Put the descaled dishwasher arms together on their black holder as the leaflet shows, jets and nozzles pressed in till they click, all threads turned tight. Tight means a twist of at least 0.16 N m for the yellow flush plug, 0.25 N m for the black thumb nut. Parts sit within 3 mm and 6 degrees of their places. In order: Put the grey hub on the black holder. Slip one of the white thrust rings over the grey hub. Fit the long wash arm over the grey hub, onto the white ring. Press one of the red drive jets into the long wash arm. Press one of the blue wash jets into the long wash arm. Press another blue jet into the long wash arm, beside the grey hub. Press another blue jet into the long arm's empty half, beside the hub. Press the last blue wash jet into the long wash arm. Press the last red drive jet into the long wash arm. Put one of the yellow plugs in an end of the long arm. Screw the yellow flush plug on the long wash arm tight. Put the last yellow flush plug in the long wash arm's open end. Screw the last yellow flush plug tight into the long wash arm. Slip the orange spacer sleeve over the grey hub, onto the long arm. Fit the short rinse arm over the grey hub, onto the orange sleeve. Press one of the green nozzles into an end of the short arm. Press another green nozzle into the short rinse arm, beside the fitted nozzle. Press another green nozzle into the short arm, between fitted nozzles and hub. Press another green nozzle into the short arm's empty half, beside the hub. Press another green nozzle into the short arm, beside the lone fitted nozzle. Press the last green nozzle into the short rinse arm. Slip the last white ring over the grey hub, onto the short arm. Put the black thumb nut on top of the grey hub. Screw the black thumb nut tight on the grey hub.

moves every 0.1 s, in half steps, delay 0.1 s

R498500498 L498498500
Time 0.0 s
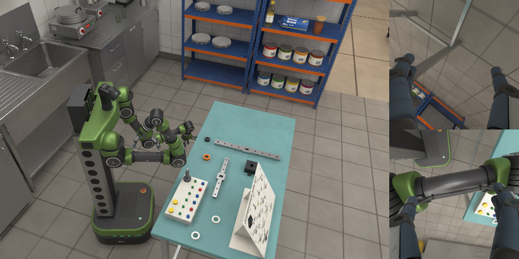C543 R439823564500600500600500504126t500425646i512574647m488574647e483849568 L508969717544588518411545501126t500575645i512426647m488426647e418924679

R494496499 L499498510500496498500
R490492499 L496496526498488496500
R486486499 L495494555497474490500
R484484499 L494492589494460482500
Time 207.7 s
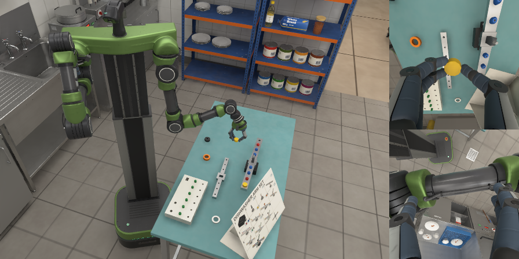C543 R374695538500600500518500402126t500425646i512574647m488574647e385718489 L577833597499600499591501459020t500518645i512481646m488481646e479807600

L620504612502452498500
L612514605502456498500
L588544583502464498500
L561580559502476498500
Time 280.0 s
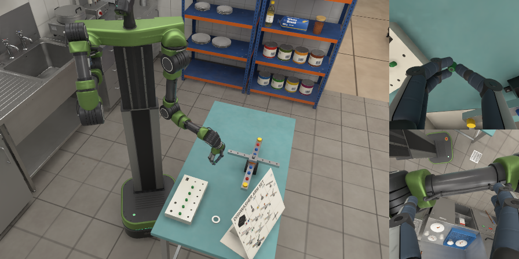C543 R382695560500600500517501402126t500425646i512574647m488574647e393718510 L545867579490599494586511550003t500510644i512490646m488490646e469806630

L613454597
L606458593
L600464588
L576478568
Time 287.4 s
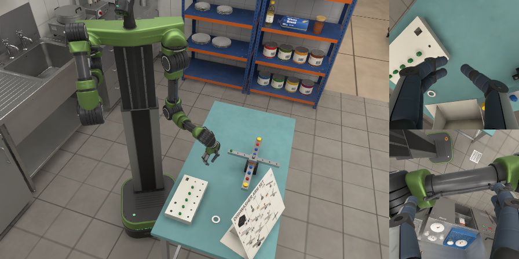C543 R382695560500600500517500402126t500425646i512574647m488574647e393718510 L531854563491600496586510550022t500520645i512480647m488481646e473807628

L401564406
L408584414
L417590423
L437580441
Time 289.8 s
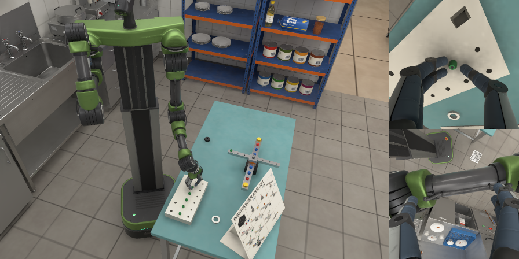C543 R382695560500600500517501402126t500425646i512574647m488574647e393718510 L509883541491599494586510550019t500518645i512482647m488482647e479807617

Lt500495500i500505500m500505500
Lt500496500i500505500m500505500
Lt500495500i500505500m500505500
Lt500501500i500501500m500505500
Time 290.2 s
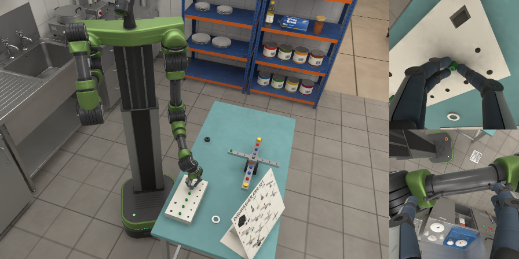C543 R382695560500600500517500402126t500425646i512574647m488574647e393718510 L509883541492599494586510550009t500513645i512487647m488488647e479807617

Lt500497499i500503499m500502499
Lt500490495i500509496m500507496
Lt500486493i500512495m500509495
Lt500487494
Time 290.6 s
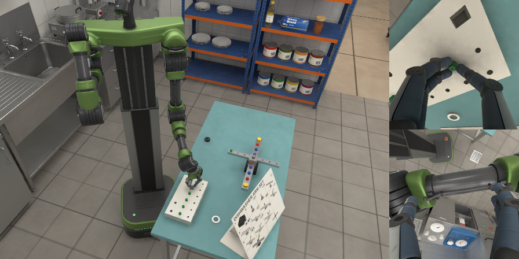C543 R382695560500600500517501402126t500425646i512574647m488574647e393718510 L509884541491599494586510550005t500512645i512488647m488491646e479807617

L500492502t500489495m500507497
L500484502
L500476502
L502474504
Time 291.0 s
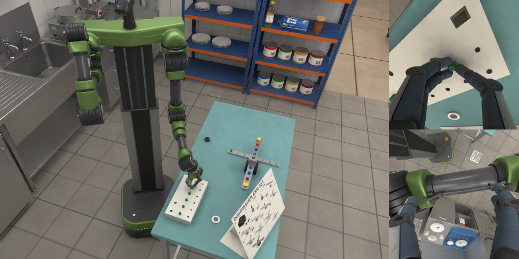C543 R382695560500600500517501402126t500425646i512574647m488574647e393718510 L509882541491599494586510550004t500511644i512488647m488491645e479807618

L515476515
L535478529
L565474553
L589468573
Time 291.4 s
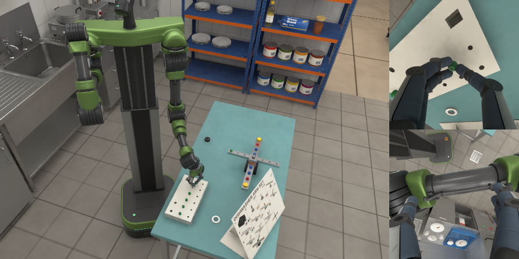C543 R382695560500600500517501402126t500425646i512574647m488574647e393718510 L512879543491599494586510550004t500511644i512488647m488491645e479807619

L608464589
L617460594t500487495i500513494m500509497
L619460598t500486493i500515493m500510496
L619460598t500484493i500516493m500511496
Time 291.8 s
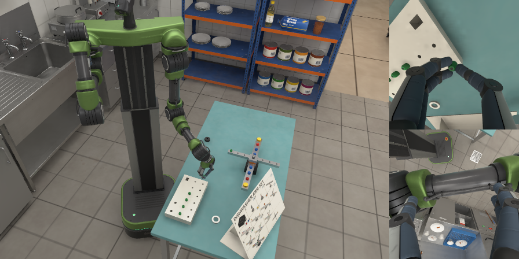C543 R382695560500600500517500402126t500425646i512574647m488574647e393718510 L529873556491599494586511550004t500511644i512488646m488491646e476807625

L619460598m500511495
L621458598502498498500
L621458598
L621458598
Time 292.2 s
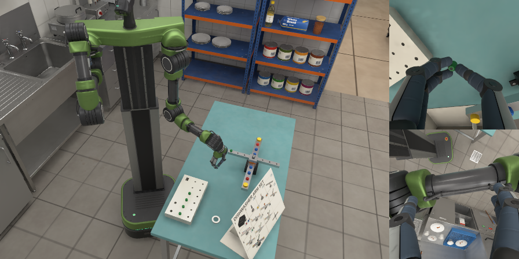C543 R382695560500600500517501402126t500425646i512574647m488574647e393718510 L548867571491599494585511551003t500510644i512488646m488491646e474807625

L621460598
L623460598
L617464594
L608468587
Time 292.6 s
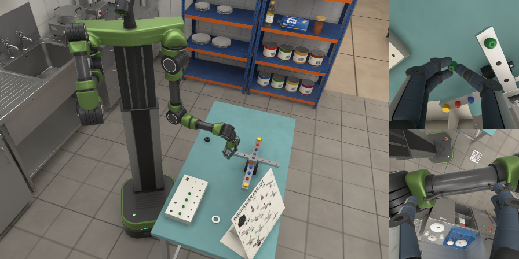C543 R382695560500600500517501402126t500425646i512574647m488574647e393718510 L568860587491599494585511551003t500510644i512488646m488491646e479807620

L582482569
L556494547
L528500526
hold
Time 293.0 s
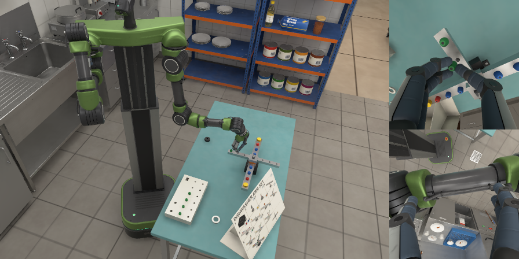C543 R382695560500600500517500402126t500425646i512574647m488574647e393718510 L581858597491599494585511551003t500510644i512488646m488491646e488807618

hold
hold
hold
hold
L500502502498500504500t500485493i500517492
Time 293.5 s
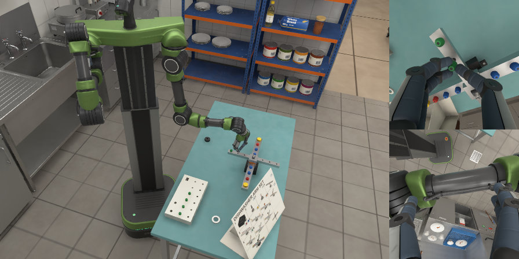C543 R382695560500600500517501402126t500425646i512574647m488574647e393718510 L582858598491599495585510551003t500510644i512488646m488491646e489806618

L500506502497500512500
L500510502495500516500
L500512502
L498514502
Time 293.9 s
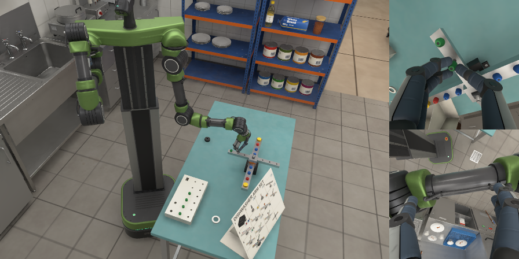C543 R382695560500600500517500402126t500425646i512574647m488574647e393718510 L582859598485599493585516551003t500510644i512489646m488491646e492806617

L498514502
L496514502498500496500
L494512503497500492500
L492512503495500488500t500486493i500513495m500511495
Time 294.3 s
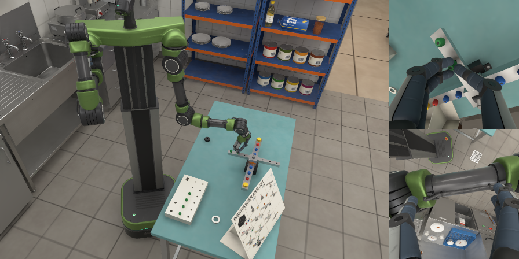C543 R382695560500600500517501402126t500425646i512574647m488574647e393718510 L582862598484598492584517551000t500508643i512490646m488492645e493806617

L494514505
L494516505497500492500
L498518504
L500520502t500489494i500515493
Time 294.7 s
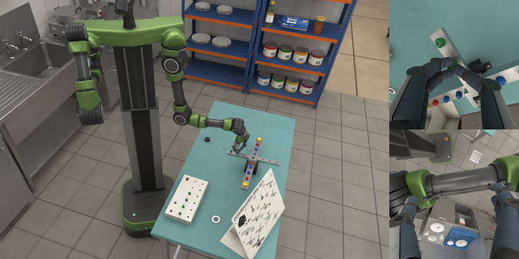C543 R381695560500600500517500402126t500425646i512574647m488574647e393718510 L581863598489599490585514550000t500506642i512489646m488492645e489806618

L500524502
L502502502t500489495i500514494
hold
hold
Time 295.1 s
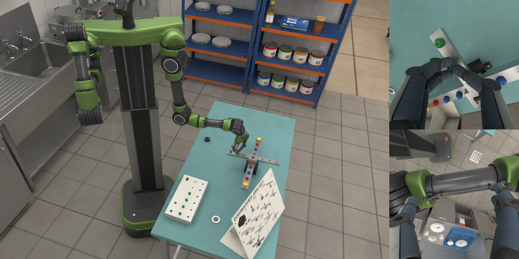C543 R381695560500600500517500402126t500425646i512574647m488574647e393718510 L581863598490599490585514550000t500506642i512489646m488492645e489806618

hold
hold
hold
L500502504
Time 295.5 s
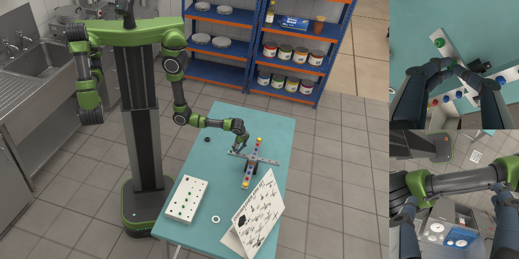C543 R382695560500600500517501402126t500425646i512574647m488574647e393718510 L581863598490599490585514550000t500506642i512489646m488492645e489807618

L502498502500500504500
L504494502503500508500
L504490502503500510500
L504488502505500512500
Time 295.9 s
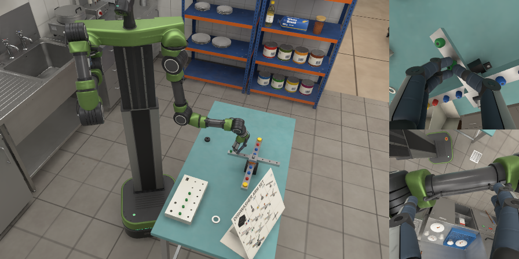C543 R382695560500600500517500402126t500425646i512574647m488574647e393718510 L581863598487599491585516550000t500506642i512489646m488492645e490806618

L502490502t500491496i500513495m500510496
Lt500494497i500510496m500507497
hold
Lt500493497
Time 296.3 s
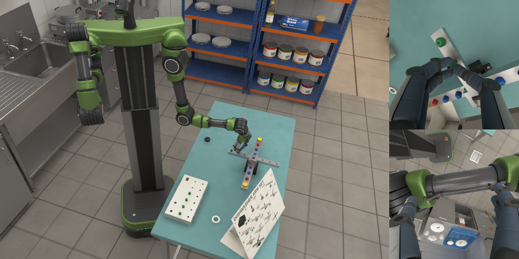C543 R382695560500600500517500402126t500425646i512574647m488574647e393718510 L582861598483598493584518551000t500506642i512489646m488492646e493806617

hold
hold
hold
hold
L496500502
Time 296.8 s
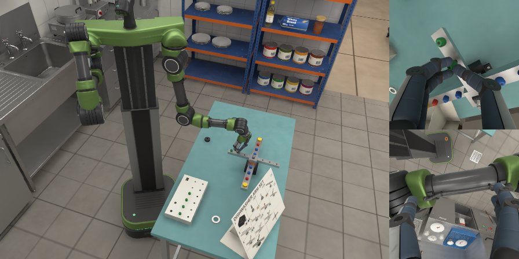C543 R382695560500600500517500402126t500425646i512574647m488574647e393718510 L582861598483598493584518551000t500507642i512489646m488492646e493806617

hold
hold
hold
hold
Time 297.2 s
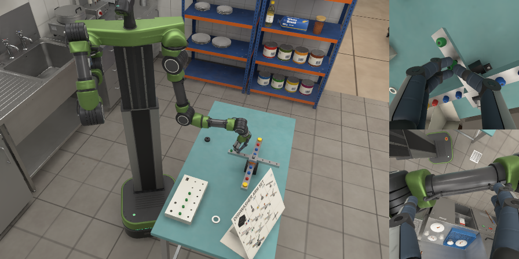C543 R382695560500600500517501402126t500425646i512574647m488574647e393718510 L582861598483598493584518551000t500507642i512489646m488492646e493806617

L498494502
L498488502498500502500
L500486504493500509500
L503486506487500515500
L505490506482500522500
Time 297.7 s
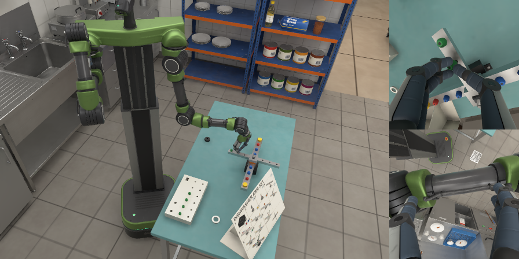C543 R382695560500600500517501402126t500425646i512574647m488574647e393718510 L582860598482598492584520551000t500507643i512489646m488492646e494806617

L507494507478500526500
L507496507480500526500
L507496507484500519500
L502496504489500513500
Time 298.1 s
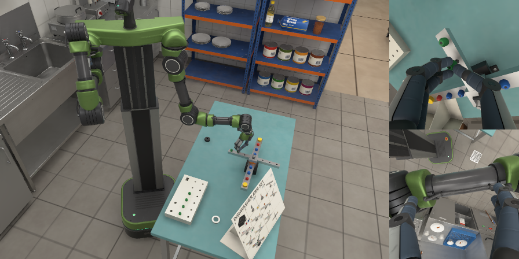C543 R382695560500600500517500402126t500425646i512574647m488574647e393718510 L583859598469593482580536548000t500507643i512489646m488492646e501804617

hold
hold
hold
hold
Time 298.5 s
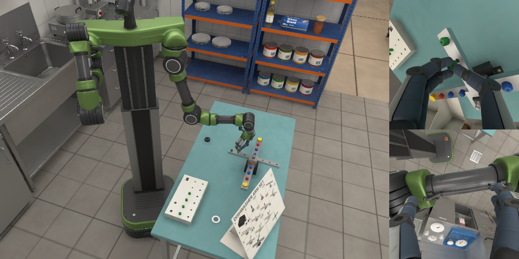C543 R382695560500600500517500402126t500425646i512574647m488574647e393718510 L583859599464591477578542546000t500507643i512489646m488492646e504804617

hold
L498500502
L500502502498500496500
L498506502
L498508502
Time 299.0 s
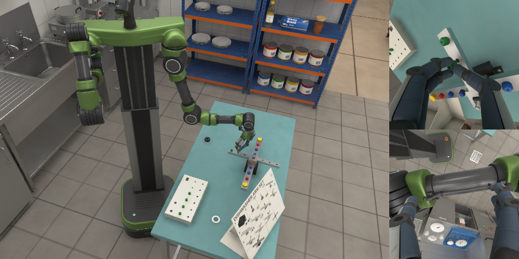C543 R382695560500600500517501402126t500425646i512574647m488574647e393718510 L583859599464591477578542546000t500507643i512489646m488492646e504804617

L496510502
L496512502500500496500
L496514502497500494500
L494514503497498490500
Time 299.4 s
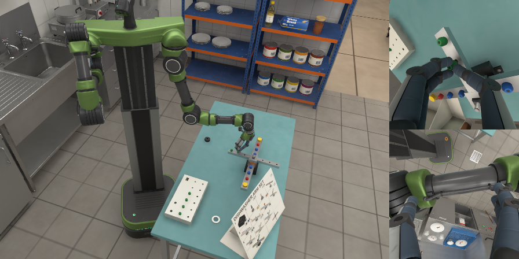C543 R382695560500600500517500402126t500425646i512574647m488574647e393718510 L583861599466591477579541545000t500507643i512489646m488492646e503804617

L494514503495498488500
L494514503497498490500t500492496m500508496
L496514504497498492500t500490495i500512496m500509496
L496516502t500489494i500514495m500511495
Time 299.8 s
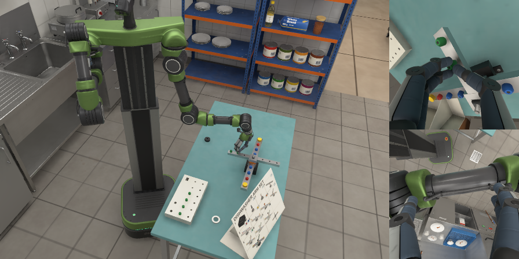C543 R382695560500600500517500402126t500425646i512574647m488574647e393718510 L583863599471592474581538545000t500506642i512489646m488492646e500805618

L498520502t500489494i500515494m500512494
L500522502t500490495m500512495
L500522502t500491496m500511495
L500524502i500515494
